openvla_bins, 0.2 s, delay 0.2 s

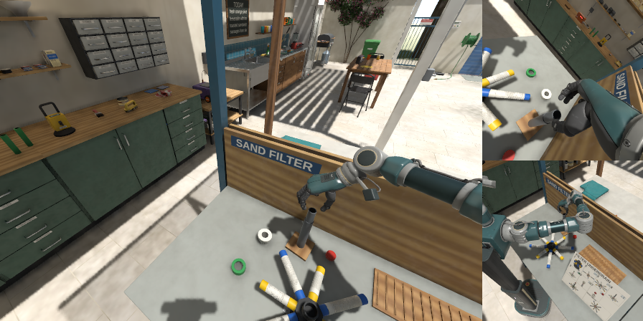R 238 151 626, -1 80 60, -97 -16 20, 44, tips 15 17 124, 24 76 125, 6 76 125, -10 40 66, -21 39 59. Base. Camera 768, 0 -79 -61

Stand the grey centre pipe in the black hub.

128 128 129 128 128 128 117 128 128 128 128 128 128 128 128 128 128 128 128 128 128 128 128 128 128
